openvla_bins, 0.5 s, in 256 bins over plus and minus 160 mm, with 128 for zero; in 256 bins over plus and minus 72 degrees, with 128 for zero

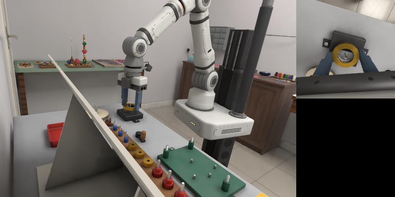R -70 25 752, -10 94 33, 80 27 -53, 57. Camera 323, 10 -94 -32

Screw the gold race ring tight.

127 128 128 129 117 124 167
